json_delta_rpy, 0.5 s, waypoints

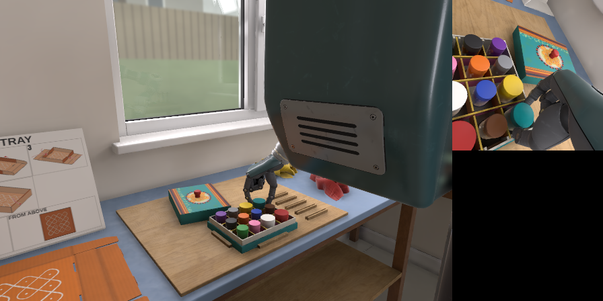R 462 -205 56, 0 2 -100, 71 70 1, 24, tips 15 19 124, 15 72 125, 7 44 63, -10 42 56, -22 41 51. Base. Camera -124 330 422, 78 -56 -26, -58 -81 -1

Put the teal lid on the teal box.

{"arm": {"position": {"x": 16.3, "y": 12.9, "z": 32.0}, "rotation": {"roll": 0.1, "pitch": 0.1, "yaw": -7.0}, "grip": 0.31, "thumb": {"thumb_x": 0.0, "thumb_y": -2.8, "thumb_z": 0.0}, "index": {"index_x": 0.0, "index_y": 5.1, "index_z": 0.0}, "middle": {"middle_x": 0.0, "middle_y": -1.0, "middle_z": 10.1}, "ring": {"ring_x": 0.2, "ring_y": -1.5, "ring_z": 7.7}, "little": {"little_x": 0.9, "little_y": -2.3, "little_z": 5.4}}}
